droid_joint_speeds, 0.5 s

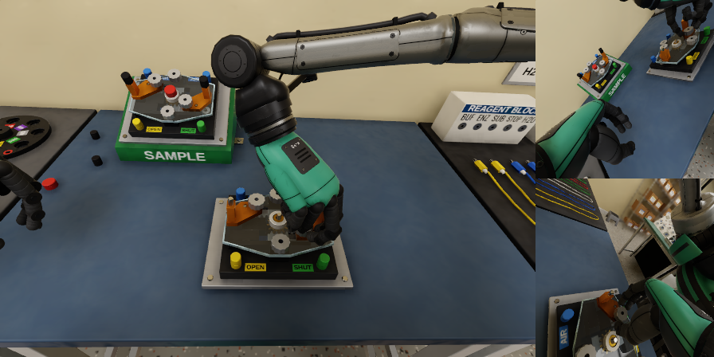R joints 126 34 -112 106 129 -109 -145, 380 -151 81, -3 -1 -100, -85 -52 3, 26, tips 14 27 124, 24 68 125, 6 68 125, -9 40 58, -21 40 54. L joints 40 67 -11 133 81 -82 10, 429 205 109, 0 0 -100, -77 64 0, 21, tips 15 -28 125, 24 -65 126, 6 -64 126, -10 -40 66, -22 -39 60. Torso joints 182. Base. Head -16 32. Camera 176 -24 380, 69 -23 -68, -26 -96 6

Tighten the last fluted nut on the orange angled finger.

[0.05, -0.06, 0.00, 0.10, -0.16, -0.07, -0.33, 0.70, 0.002, -0.003, 0.000, 0.000, 0.000, 0.000, 0.000, 0.002, 0.000, -0.003, 0.001, 0.011, -0.001, 0.000, 0.009, 0.01, 0.00, 0.01, 0.00, 0.01, -0.01, 0.00, 0.78, 0.000, 0.000, 0.000, 0.000, 0.000, 0.000, 0.000, 0.000, 0.000, 0.000, 0.000, 0.000, 0.000, 0.000, 0.000, -0.004, 0.000, 0.000, 0.000, 0.00, 0.00]
